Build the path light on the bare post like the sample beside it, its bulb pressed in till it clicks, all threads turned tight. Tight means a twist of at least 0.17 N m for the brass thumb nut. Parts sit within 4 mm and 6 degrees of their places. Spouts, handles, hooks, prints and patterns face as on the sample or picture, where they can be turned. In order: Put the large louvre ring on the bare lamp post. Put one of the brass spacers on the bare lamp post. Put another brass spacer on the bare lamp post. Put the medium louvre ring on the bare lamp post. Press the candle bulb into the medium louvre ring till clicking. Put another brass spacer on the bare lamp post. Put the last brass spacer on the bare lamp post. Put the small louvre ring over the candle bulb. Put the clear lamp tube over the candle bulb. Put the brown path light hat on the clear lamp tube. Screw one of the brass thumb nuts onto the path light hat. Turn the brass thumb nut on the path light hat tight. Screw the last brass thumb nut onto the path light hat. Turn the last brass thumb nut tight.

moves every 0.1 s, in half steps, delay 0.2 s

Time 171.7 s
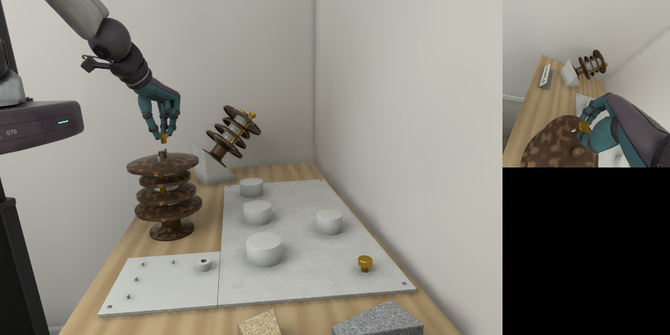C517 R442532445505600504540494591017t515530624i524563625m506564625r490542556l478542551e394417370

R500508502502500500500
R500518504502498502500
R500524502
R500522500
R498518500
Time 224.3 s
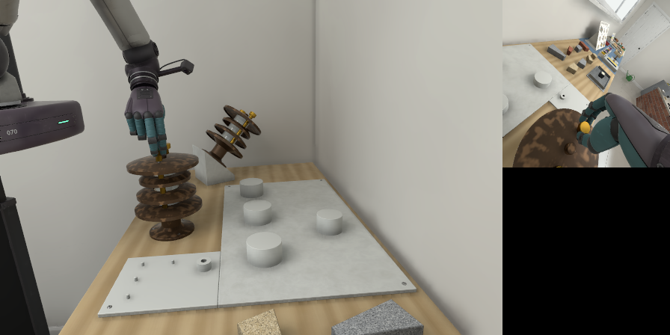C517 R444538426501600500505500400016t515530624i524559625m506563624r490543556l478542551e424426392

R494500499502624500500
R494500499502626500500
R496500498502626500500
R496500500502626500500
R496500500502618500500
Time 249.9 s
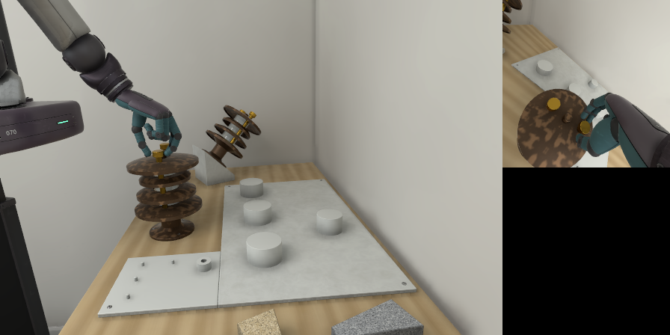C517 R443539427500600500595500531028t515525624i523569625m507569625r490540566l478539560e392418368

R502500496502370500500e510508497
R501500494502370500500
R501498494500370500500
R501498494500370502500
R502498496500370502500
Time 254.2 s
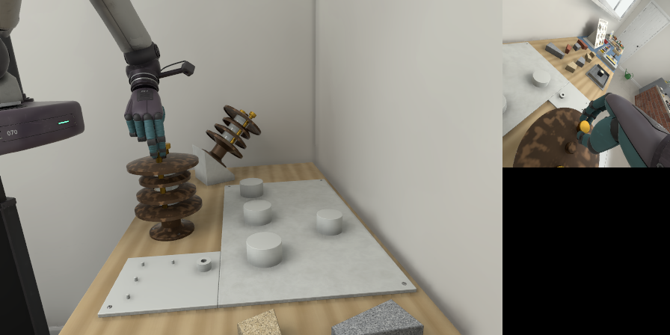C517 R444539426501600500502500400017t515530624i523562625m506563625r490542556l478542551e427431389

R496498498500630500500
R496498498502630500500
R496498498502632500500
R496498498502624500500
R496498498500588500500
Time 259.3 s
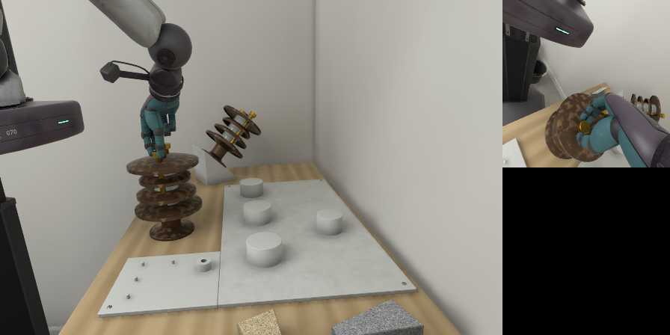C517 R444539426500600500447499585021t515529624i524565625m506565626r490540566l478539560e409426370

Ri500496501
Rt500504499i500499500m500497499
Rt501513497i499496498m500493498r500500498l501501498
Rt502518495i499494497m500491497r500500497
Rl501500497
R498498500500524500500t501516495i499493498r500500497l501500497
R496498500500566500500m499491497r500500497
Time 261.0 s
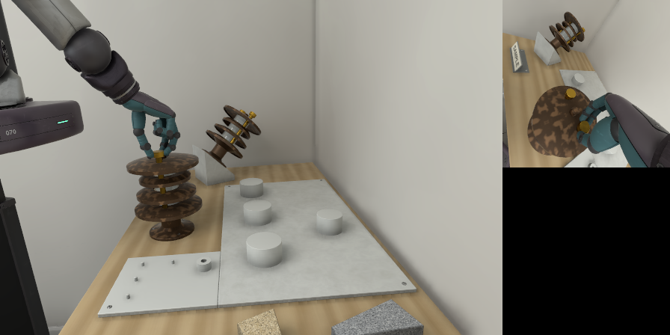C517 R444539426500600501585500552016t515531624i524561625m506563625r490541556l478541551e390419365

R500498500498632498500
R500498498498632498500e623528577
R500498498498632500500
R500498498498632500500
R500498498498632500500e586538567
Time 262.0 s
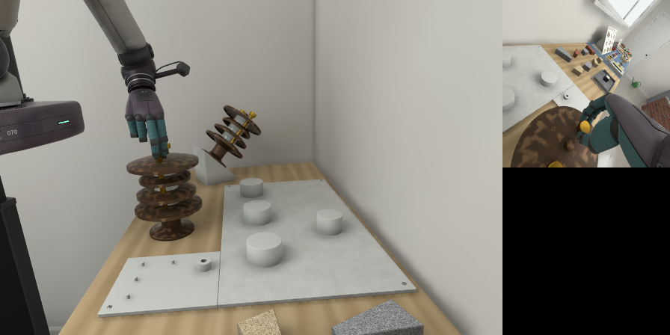C517 R444539426501600500514500401016t514531624i523561625m506563625r490542556l478542551e427432388

R494498497500634502500
R494498497500634500500t506522492i499493498m499487494r500501500
R496498498502634500500t509522492
R496498498502634500500e480512446
R496498498502610500500t512523493
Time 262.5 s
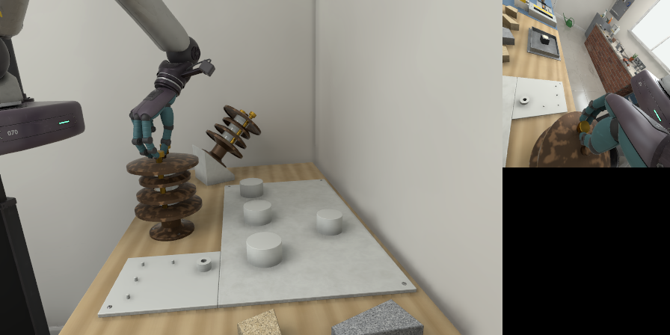C517 R444539426500600499425499433016t509531623i524561624m506563625r490542556l478542551e429437384

R498498496500570500500
Rt514522492i498492497m499490496
hold
Rt515522492i497491497m500492497
hold
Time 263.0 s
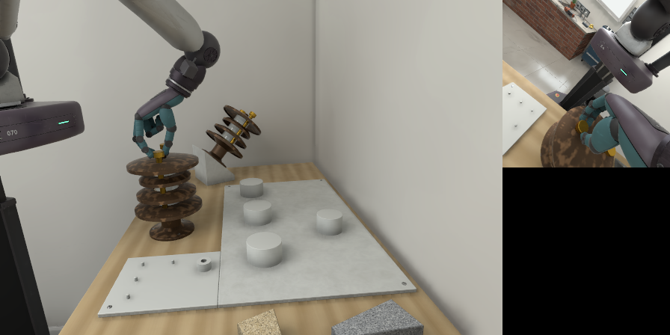C517 R444539427499600499401499487013t508532623i525562625m505560623r490543556l478542551e426438378

R499496494t508511498i499495499m500496499
R499494492t499500500i501500500m499500500
Rt500498500i501502500m499502500
R499494494t501496500i500504500m500504500
Rt504494500i500506500m501507500r500499502l500499501
Rt507494500i499505500m501508500r500499504l500499503
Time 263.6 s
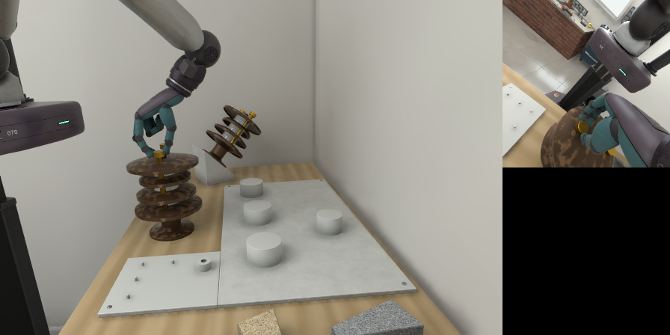C517 R444538426499600499401499487018t506530624i525563625m505562624r490543556l478542551e426437378

Rt506496501m501506501
Rt504499501m501502501r500499506l501498506
R498494498t502489501i500512501m500511501l501500503
R498482498t501488500i500513500m500512500r500499505l500501503
R498464498r500500502l500500502
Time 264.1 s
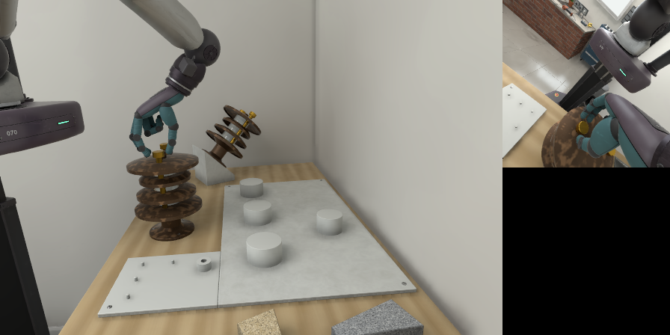C517 R444538426499600500401499487031t514523624i524569625m506570625r490541562l478539556e426437377

R498444498m500504500r500500502
R498426498
R496410500l501500501
R496406500l501500501
R498412500
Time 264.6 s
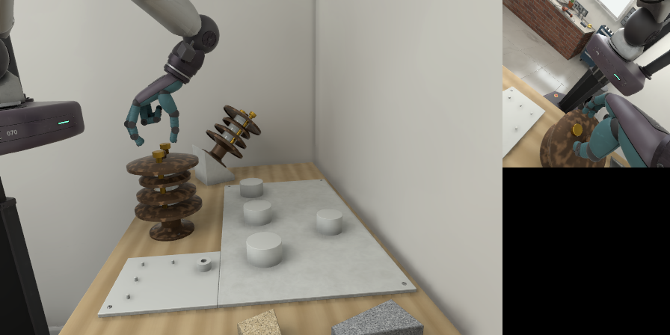C517 R444528426499600500401499487055t515512624i524582625m506582625r490541566l478539559e420430378

R498428498
R498448498
R498466498
hold
hold
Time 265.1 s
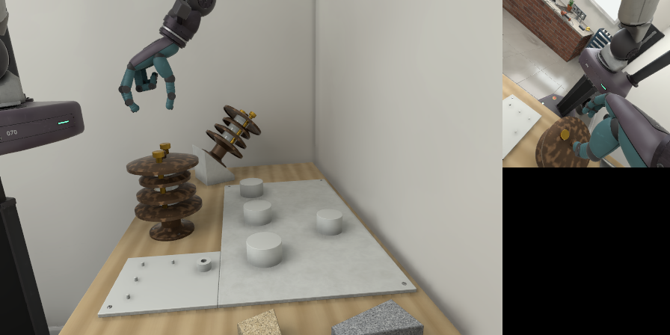C517 R444512426499600500401499487055t515511624i524582625m506582625r490541566l479539560e413423379

hold
hold
hold
hold
hold
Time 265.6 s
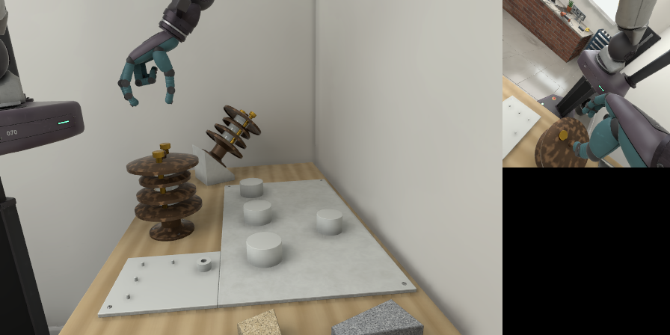C517 R444511426499600500401499487055t515511624i524582625m506582625r490541566l479539560e413423379

hold
hold
hold
hold
hold
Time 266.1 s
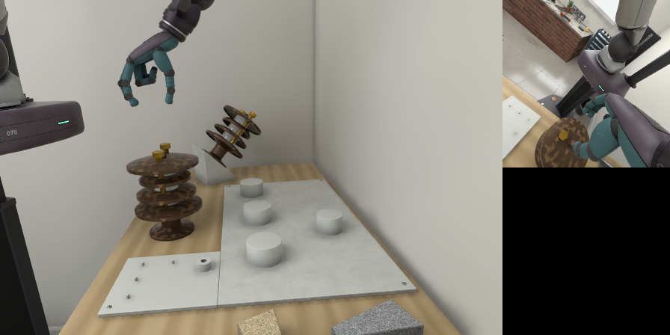C517 R444511426499600500401499487055t515511624i524582625m506582625r490541566l479539560e413423379

done
